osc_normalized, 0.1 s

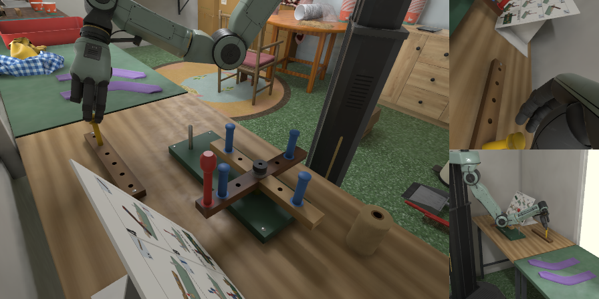R 510 414 124, 24 17 -95, -56 83 1, 39, tips 20 27 149, 31 85 150, 8 85 150, -13 48 80. Base. Camera 24 869 448, 23 -77 -59, -94 -32 5

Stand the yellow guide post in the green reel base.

[0.010, 0.006, -0.030, 0.000, 0.000, 0.000, 0.31, 0.000, 0.000, 0.000, 0.000, 0.000, 0.000, 0.000, 0.000, 0.000, 0.000, 0.000, 0.000, 0.000, 0.000, 0.000]
